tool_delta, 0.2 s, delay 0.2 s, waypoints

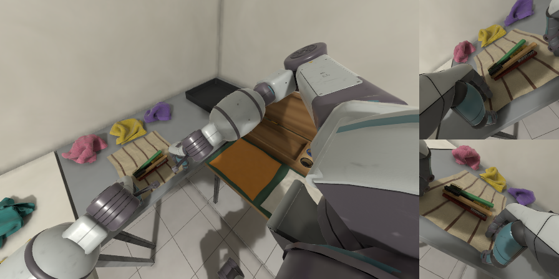R -137 580 364, 0 100 0, -70 0 72, 34, tips 21 31 153, 30 85 155, 6 85 155. L -296 581 206, 0 100 0, 70 1 -71, 34, tips 21 -31 153, 30 -85 154, 6 -85 154. Base. Head -45 48. Camera 1407, 0 74 67, 100 0 0

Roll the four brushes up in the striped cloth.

R500500505499499499501t500500500i500500500m500500500 L500500504501500500501t500500500i500500500m500500500 B500500500
